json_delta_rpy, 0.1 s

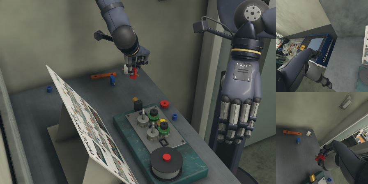R 102 -402 1039, 0 -1 -100, -99 14 -1, 9, tips 16 35 124, 24 60 125, 6 59 125, -10 42 56, -22 42 51. L 503 -77 1238, 0 0 -100, -100 0 0, 96, tips 15 12 123, 21 -106 124, 4 -106 125, -13 -107 122, -28 -104 102. Camera 1074 -126 1739, -76 -20 -62, -26 97 0

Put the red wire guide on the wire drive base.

{"right": {"position": {"x": 10.2, "y": 7.1, "z": 4.9}, "rotation": {"roll": 0.0, "pitch": -0.1, "yaw": -3.8}, "grip": 0.00}}
